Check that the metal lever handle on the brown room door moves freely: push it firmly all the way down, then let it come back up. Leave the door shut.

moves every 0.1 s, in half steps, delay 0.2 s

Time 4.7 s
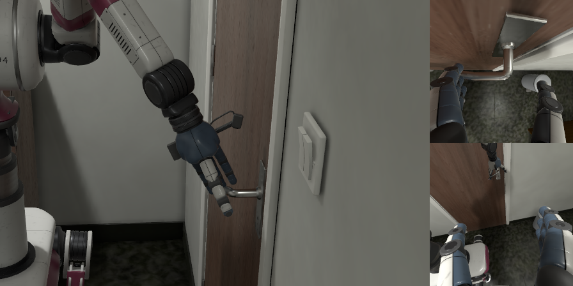C524 R354614526590544497497500400126t500425645i523574647m500574647r477574647e236579572 L510655526546588486505482402126t500576645i523426647m500424646r477426647e435550566

L505522485
L505516485m500506503
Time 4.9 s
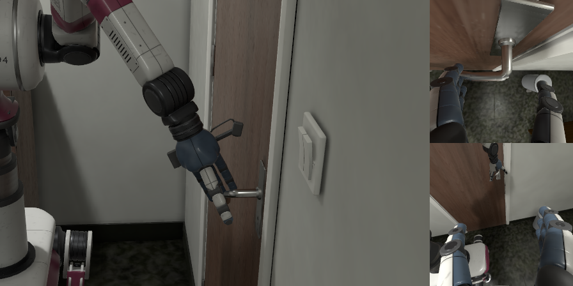C524 R354614526590544497497500400126t500425645i523574647m500574647r477574647e236579572 L510658525546587486504482402126t500576645i523426647m500422645r477426647e436552564

L504512488m500509504
L504510490m500513505
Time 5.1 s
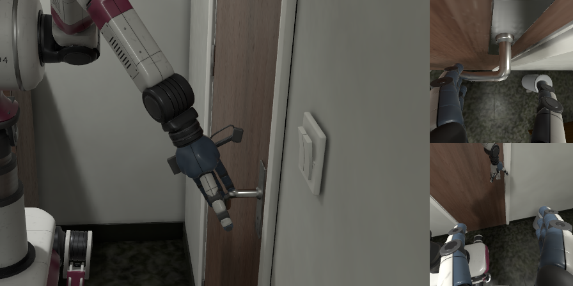C524 R354614526590544497497500400126t500425645i523574647m500574647r477574647e236579572 L511659523546588487505482402126t500576645i523426647m500419644r477426647e436554563

Lm500515506
Lm500518507
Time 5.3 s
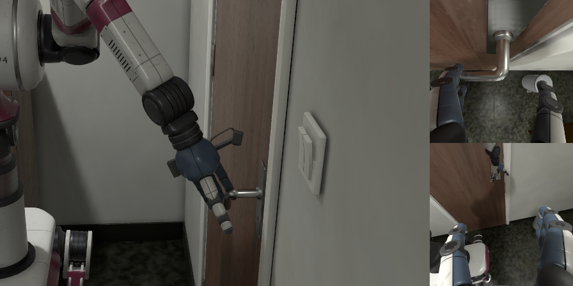C524 R354614526590544497497500400126t500425645i523574647m500574647r477574647e236579572 L510660523547588487505483402126t500576645i523426646m500417643r477426647e436554562

Lm500520508
Li500502501m500522508
